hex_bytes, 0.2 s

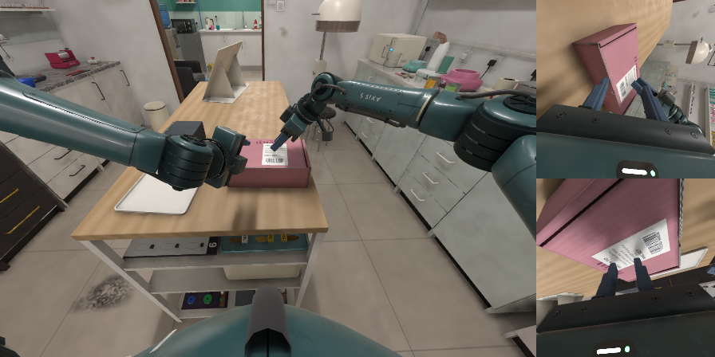R 27 306 512, -54 82 20, -33 1 -94, 29. L -69 266 389, 22 51 83, 38 -83 41, 58. Base. Head 0 41. Camera 1251, 0 66 75, 100 0 0

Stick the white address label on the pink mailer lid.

88596B7EA800800800BB69127C172D8D872391564D800800800800800
